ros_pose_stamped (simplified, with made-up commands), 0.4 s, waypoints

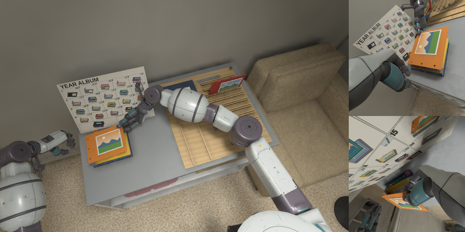R 790 416 106, -39 92 -9, -1 -10 -100, 0, tips 22 48 152, 31 66 154, 7 66 154. L 728 674 115, 0 -1 -100, -77 64 0, 13, tips 22 -41 154, 30 -75 154, 6 -75 154. Base. Camera 320 239 1080, 43 -9 -90, -22 -98 0
right_pose: {position: {x: 0.7901, y: 0.4155, z: 0.1061}, orientation: {x: -0.725, y: -0.129, z: 0.150, w: 0.659}}
right_gripper: {position: 0.0000}
right_thumb: {thumb_x: 0.0223, thumb_y: 0.0481, thumb_z: 0.1524}
right_index: {index_x: 0.0306, index_y: 0.0657, index_z: 0.1536}
right_middle: {middle_x: 0.0069, middle_y: 0.0662, middle_z: 0.1544}
left_pose: {position: {x: 0.7281, y: 0.6736, z: 0.1149}, orientation: {x: 0.422, y: -0.907, z: 0.003, w: 0.002}}
left_gripper: {position: 0.0132}
left_thumb: {thumb_x: 0.0215, thumb_y: -0.0411, thumb_z: 0.1536}
left_index: {index_x: 0.0297, index_y: -0.0747, index_z: 0.1543}
left_middle: {middle_x: 0.0058, middle_y: -0.0746, middle_z: 0.1543}
base: {forward: 0.0000, left: 0.0000, turn_left: 0.000}

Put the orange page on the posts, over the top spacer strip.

right_pose: {position: {x: 0.7910, y: 0.4158, z: 0.1005}, orientation: {x: -0.723, y: -0.127, z: 0.156, w: 0.661}}
right_thumb: {thumb_x: 0.0247, thumb_y: 0.0711, thumb_z: 0.1433}
right_index: {index_x: 0.0289, index_y: 0.0528, index_z: 0.1480}
right_middle: {middle_x: 0.0062, middle_y: 0.0584, middle_z: 0.1497}
left_pose: {position: {x: 0.7282, y: 0.6736, z: 0.1147}, orientation: {x: 0.422, y: -0.907, z: 0.003, w: 0.002}}
left_gripper: {position: 0.0134}
left_thumb: {thumb_x: 0.0214, thumb_y: -0.0412, thumb_z: 0.1534}
left_index: {index_x: 0.0297, index_y: -0.0748, index_z: 0.1543}
left_middle: {middle_x: 0.0059, middle_y: -0.0746, middle_z: 0.1544}
base: {forward: 0.0001, left: -0.0004, turn_left: 0.000}
